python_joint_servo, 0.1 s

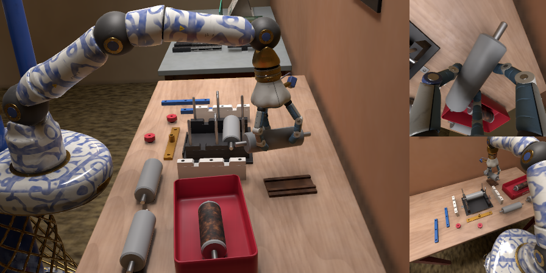R joints -4 51 26 52 -25 75 75, 672 150 123, 12 -4 -99, 64 -76 10, 63, tips 0 -41 151, 35 19 147, -34 18 147. Torso joints 467. Base. Camera 934 -811 627, -38 81 -44, 92 39 -6
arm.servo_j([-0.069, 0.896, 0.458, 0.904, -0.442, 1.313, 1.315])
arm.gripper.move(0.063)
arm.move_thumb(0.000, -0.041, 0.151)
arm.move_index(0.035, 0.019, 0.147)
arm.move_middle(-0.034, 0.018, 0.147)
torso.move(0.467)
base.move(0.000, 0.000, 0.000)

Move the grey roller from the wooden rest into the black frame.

arm.servo_j([-0.044, 0.771, 0.531, 1.060, -0.419, 1.324, 1.164])
arm.gripper.move(0.048)
arm.move_thumb(0.000, -0.020, 0.146)
arm.move_index(0.026, 0.004, 0.144)
arm.move_middle(-0.025, 0.004, 0.143)
